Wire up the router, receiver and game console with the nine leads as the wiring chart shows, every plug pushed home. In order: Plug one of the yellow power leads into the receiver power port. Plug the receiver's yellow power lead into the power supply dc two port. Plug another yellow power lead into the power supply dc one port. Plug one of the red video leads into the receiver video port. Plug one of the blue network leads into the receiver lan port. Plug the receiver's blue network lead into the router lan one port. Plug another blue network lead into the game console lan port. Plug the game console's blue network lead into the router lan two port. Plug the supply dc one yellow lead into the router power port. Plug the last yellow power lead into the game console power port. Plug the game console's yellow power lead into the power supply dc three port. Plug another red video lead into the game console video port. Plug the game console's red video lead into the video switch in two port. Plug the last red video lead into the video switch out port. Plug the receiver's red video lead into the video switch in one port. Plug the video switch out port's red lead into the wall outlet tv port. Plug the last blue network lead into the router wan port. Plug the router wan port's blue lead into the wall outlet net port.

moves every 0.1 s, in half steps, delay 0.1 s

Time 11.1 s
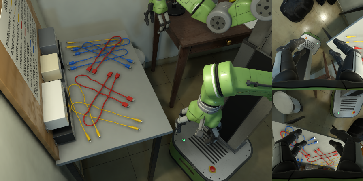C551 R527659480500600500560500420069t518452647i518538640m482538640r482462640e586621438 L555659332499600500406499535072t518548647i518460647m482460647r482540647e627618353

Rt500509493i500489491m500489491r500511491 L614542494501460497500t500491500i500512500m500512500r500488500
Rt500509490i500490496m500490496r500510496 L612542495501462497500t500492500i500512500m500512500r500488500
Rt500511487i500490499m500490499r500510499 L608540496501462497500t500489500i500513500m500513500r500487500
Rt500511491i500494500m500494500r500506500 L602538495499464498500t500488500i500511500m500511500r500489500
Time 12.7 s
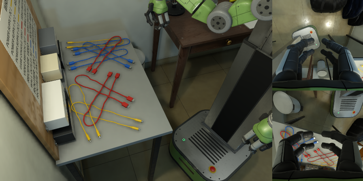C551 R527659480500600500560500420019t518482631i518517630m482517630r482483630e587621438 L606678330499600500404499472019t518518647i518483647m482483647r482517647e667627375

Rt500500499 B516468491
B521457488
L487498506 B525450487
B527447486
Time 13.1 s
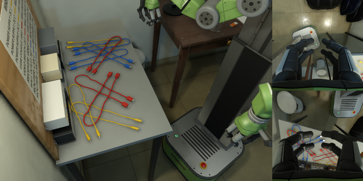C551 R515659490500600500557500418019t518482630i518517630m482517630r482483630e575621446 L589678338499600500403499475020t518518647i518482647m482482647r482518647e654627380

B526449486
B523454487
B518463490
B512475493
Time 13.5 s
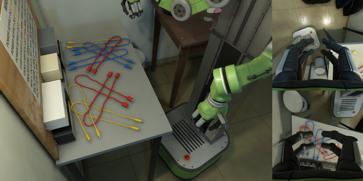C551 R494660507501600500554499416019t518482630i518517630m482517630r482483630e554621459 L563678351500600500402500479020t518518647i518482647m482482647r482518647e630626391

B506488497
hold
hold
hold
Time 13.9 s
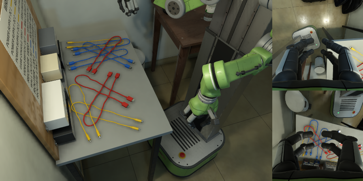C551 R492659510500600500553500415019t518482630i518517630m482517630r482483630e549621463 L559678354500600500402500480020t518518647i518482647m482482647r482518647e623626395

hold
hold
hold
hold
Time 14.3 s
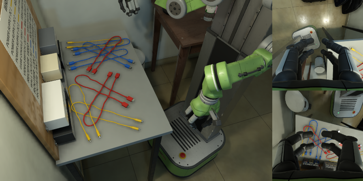C551 R492659510500600500553500415019t518482630i518517630m482517630r482483630e548621463 L559678354500600500402500480020t518518647i518482647m482482647r482518647e623626394

hold
hold
R503500498 L503502498
R502510499e500512500 L502512499e500512500
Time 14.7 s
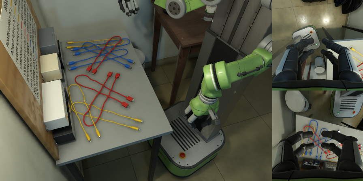C551 R492659510500600500553500415019t518482630i518517630m482517630r482483630e548621463 L559678354499600500402500480020t518518647i518482647m482482647r482518647e623626395

R500528500e500528500 L500528500e500528500
R498542501e500540500 L498542501e500540500
R498550501e500548500 L500550500e500546500
R500550500e500550500 L500550500e500548500
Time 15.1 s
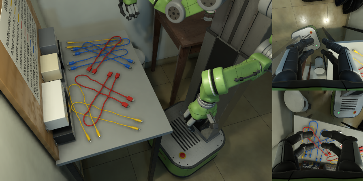C551 R492667510500600500553500415019t518482630i518517630m482517630r482483630e548626463 L559685354500600500402500480020t518518647i518482647m482482647r482518647e623632395

R502546499e500548500 L502548499e500546500
R502544499e500544500 L502544499e500544500
R502540499e500542500 L502540499e500542500
R502530499e500534500 L500530500e499538498
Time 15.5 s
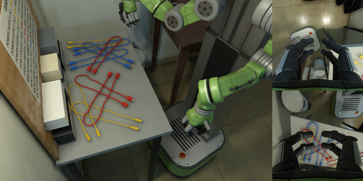C551 R492678510500600500553500415019t518482630i518517630m482517630r482483630e548639463 L559697354499600500402500480020t518518647i518482647m482482647r482518647e623644395

R500514500e498518501 L500514500e499522498
hold
hold
hold
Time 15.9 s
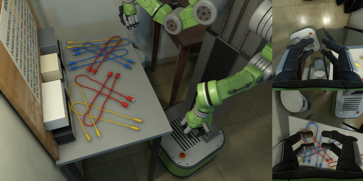C551 R492680510500600500553500415019t518482630i518517630m482517630r482483630e548641463 L559698354499600500402500480020t518518647i518482647m482482647r482518647e623647394

hold
R486510500500498500500
R466522499500496500500
R438538498500492500500
R418552492500486500500
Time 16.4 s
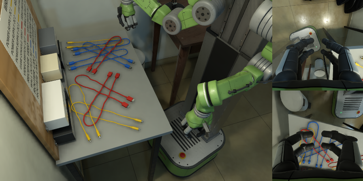C551 R487683510500600500555500417019t518482630i518517630m482517630r482483630e544644467 L559698354499600500402499480020t518518647i518482647m482482647r482518647e623647395

R414554471501482502500
R420546445501478502500
R436534415499472503500
R452522392499470503500
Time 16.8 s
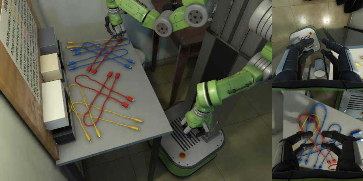C551 R469694501501600500567499426019t518482630i518517630m482517630r482483630e535650469 L559698354500600500402500480020t518518647i518482647m482482647r482518647e623647395

R466514381499468503500
R472508375499468503500
R481506373498468501500
R488502374498468501500
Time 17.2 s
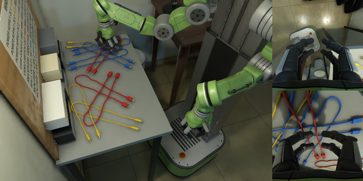C551 R462697479500600501581500441019t518482630i518517630m482517630r482483630e535652466 L559698354500600500402500480020t518518647i518482647m482482647r482518647e623647395

R497500372498466501500
R507496373498466501500
R514492373498464501500
R519490372497462499500
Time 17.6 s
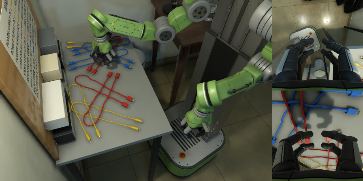C551 R460697448500600501594500466019t518482630i518517630m482517630r482483630e534652460 L559698354500600500402500480020t518518647i518482647m482482647r482518647e623647395

R519490372497462499500
R518490375497462499500
R512492374497460499500
R507494373498458501500
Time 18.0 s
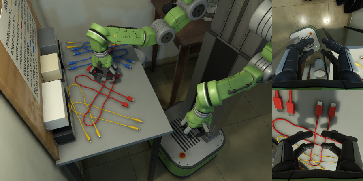C551 R464695421500600501600500493019t518482630i518517630m482517630r482483630e529651453 L559698354500600500402500480020t518518647i518482647m482482647r482518647e623647395

R500498373498458501500
R492502373497458499500
R485506373497460499500
R481508373496464501500
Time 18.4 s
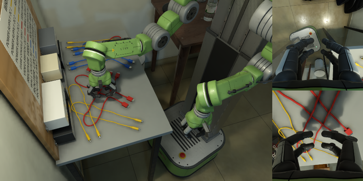C551 R463695397500600501598499521019t518482630i518517630m482517630r482483630e522648443 L559698353500600500402500480020t518518647i518482647m482482647r482518647e623647395

R478508380497470502500
R479508392497480502500
R485506419497488502500
R490504449
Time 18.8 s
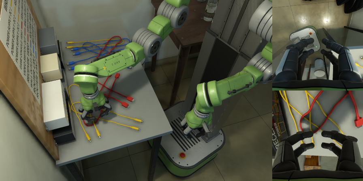C551 R458698369500600501591499542019t518482630i518517630m482517630r482483630e510640423 L559698353500600500402500480020t518518647i518482647m482482647r482518647e623647395

R496502476
hold
hold
hold
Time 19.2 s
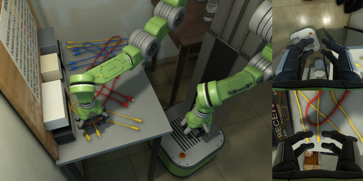C551 R457699364500600500590500543019t518482630i518517630m482517630r482483630e509639421 L559698353499600500402500480020t518518647i518482647m482482647r482518647e624647395

hold
hold
R502510499498500504500
R503522498495498511500
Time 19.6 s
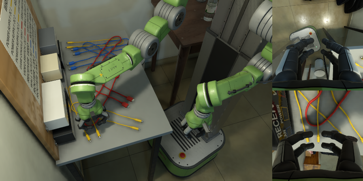C551 R457699364499600499590502543019t518482630i518517630m482517630r482483630e510640421 L559698353500600500402500480020t518518647i518482647m482482647r482518647e623647395

R506534498493496514500
R506542498491496516500
R504542499493498512500
R501538502497500507500
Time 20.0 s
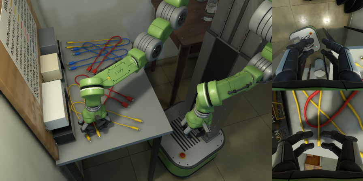C551 R457708363489599494588512545019t518482630i518517630m482517630r482483630e515647425 L559698353499600500402500480020t518518647i518482647m482482647r482518647e623647395

R500526500
R501516502
R501506502
Ri500501501m500501501
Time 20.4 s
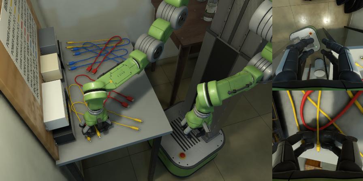C551 R457711363488599494588514545018t518482630i518517629m482517629r482483630e515648425 L559698353499600500402500480020t518518647i518482647m482482647r482518647e623647395

hold
Rm500502502
Rt500503500i500499501m500499501r500502500
Rt500505500i500496501m500496501r500505500
hold
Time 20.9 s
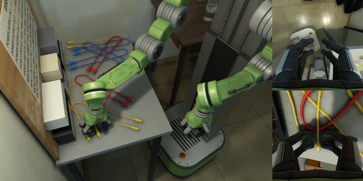C551 R457711363488599494588514545014t518485630i518515629m482515629r482485630e515648425 L559698353499600500402500480020t518518647i518482647m482482647r482518647e623647395

Rt500504500i500496501m500496501r500505500
Rt500503500i500496501m500496501r500505500
Rt500503500i500496501m500499501r500505500
Rt500503500i500496501m500502501r500499500
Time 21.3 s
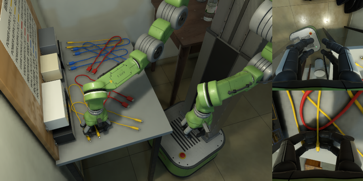C551 R457711363488599494588514545005t518489630i518510630m482512630r482489631e515648425 L559698353499600500402500480020t518518647i518482647m482482647r482518647e623647395

Rt500503500i500496501r500499499
R502504503500500500500t500504500i500496500
Rt500504500i500495500
Rt500504500
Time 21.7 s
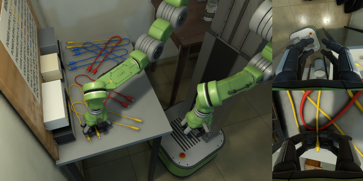C551 R457711363487599494588514545000t518492631i518508631m482513630r482487631e515648425 L559698353499600500402500480020t518518647i518482647m482482647r482518647e623647395

Rt500504497i500492496m500493497r500509496
R499506503t500514488i500478483m500478485r500523484
Rt500522479i500468468m500468472r500532471
R501502502t500523479i500467467m500467470r500533469
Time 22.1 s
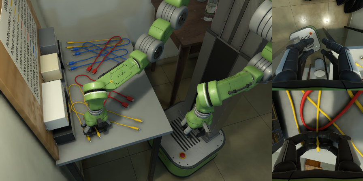C551 R457712363488599494588514545000t518495629i518505629m482511628r482491629e515648425 L559698353499600500402500480020t518518647i518482647m482482647r482518647e623647395

R502494503t500521482i500469470r500532471
R501484502502500496500t500521482m500467472
R498462501505500489500i500468469r500533471
R498446501507500486500
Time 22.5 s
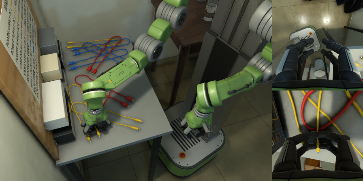C551 R457709363490599495589511545000t518496628i518505628m482510628r482491628e515648425 L559698353500600500402500480020t518518647i518482647m482482647r482518647e623647395

R500450500507500486500t500522481
R500462500507500488500m500467471
R501478502
R501492502501500497500
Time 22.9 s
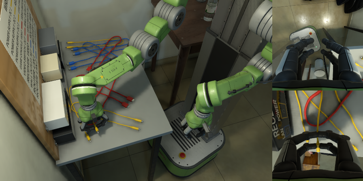C551 R457700363499600500589501545000t518496628i518505628m482510628r482491628e509640420 L559698353500600500402500480020t518518647i518482647m482482647r482518647e623647395

hold
hold
hold
hold
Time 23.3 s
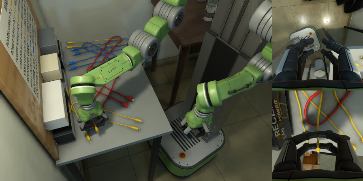C551 R457700363500600500589500545000t518496628i518505628m482510628r482491628e509639420 L559698353500600500402500480020t518518647i518482647m482482647r482518647e623647395

R502498503
hold
hold
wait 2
R503484505500514500500
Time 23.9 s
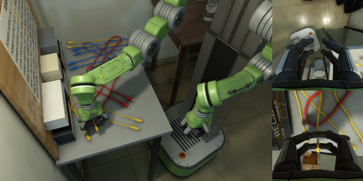C551 R457700363500600500589500545000t518496628i518505628m482510628r482491628e509640420 L559698353499600500402500480020t518518647i518482647m482482647r482518647e623647395

R502468511500530500500
R501458516500554500500
R500458522500576500500
R497472524500588500500
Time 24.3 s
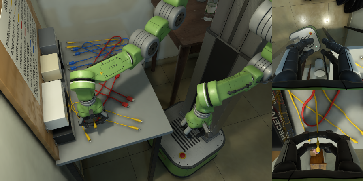C551 R457693365500600500599500517000t518496628i518505628m482510628r482491628e510640422 L559698353499600500402500480020t518518647i518482647m482482647r482518647e623647395

R492486524502594499500
R492498524502596499500
R491500523500594500500
R492506524500594500500
